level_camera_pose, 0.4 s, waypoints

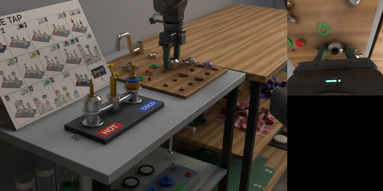R 108 515 1484, 0 100 0, 56 0 83, 58. Base. Camera 546, 1 40 92, 100 -1 0
R527629621500600500556500583058 B500500500

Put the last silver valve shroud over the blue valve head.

R527630621500600500556500583018
